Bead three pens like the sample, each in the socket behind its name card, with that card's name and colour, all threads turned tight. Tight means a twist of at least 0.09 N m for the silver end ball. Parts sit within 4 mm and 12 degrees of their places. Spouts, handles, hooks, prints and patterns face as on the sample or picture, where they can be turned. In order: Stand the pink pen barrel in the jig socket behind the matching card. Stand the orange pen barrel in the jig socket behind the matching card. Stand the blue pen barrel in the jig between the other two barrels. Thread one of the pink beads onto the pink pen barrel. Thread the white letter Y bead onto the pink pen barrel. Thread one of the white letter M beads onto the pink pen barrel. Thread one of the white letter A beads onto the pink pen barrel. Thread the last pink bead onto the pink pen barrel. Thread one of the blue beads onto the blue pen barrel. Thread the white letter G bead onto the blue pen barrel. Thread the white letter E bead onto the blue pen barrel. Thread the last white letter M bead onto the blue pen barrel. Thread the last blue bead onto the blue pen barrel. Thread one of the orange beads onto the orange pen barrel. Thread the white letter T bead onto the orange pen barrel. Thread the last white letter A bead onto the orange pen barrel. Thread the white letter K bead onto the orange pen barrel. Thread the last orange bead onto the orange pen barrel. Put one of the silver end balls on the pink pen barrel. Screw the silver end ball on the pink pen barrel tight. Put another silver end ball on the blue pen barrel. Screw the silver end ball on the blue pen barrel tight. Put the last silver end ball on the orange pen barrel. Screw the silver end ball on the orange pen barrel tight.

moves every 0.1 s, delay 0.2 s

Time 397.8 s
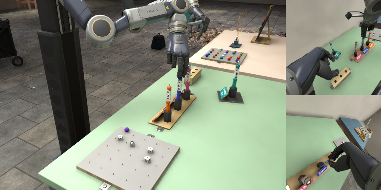C528 R533579456500600500492500400006t514535624i524555625m506557626r490542556l478542551e463541454 L559565534479591464437515576018t515477624i515429626m506457574r490460566l479461559e487558579

hold
R499499499500499500500t501508498i499497499m500496498r500501500
R499499499500496500500t501503499i499499499m500498499
R498500500500486500500t500499500i500501500m500501500r500499500
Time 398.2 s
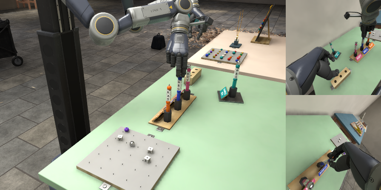C528 R533579456500600500485500401006t515535624i524555625m506557626r489542556l478542551e465540455 L558564534479591464437515576018t515477624i515429626m506457574r490460566l479461559e487558579

R498500499500476500500t500498500i500502500m500502500r500499500
R498499499500465500500t500497500i500503500m500503500
R498499500500456500500t500496500i500504500m500504500e469514475
R498500500500453500500t500495500i500506500m500506500r500500503l500498503
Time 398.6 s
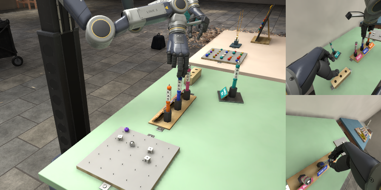C528 R533579456500600500511500401010t515533625i524558625m506559626r490542556l478542550e458544450 L558565534479591464437515576018t515477624i515429626m506457574r490460566l479461559e487558579

R498500500501453500500t500497500i500505500r500499504l500499503
R498499500501453500500r500497504l501498506e464509480
R498499500500452499500r500499506l501499503
R498500499500452499500
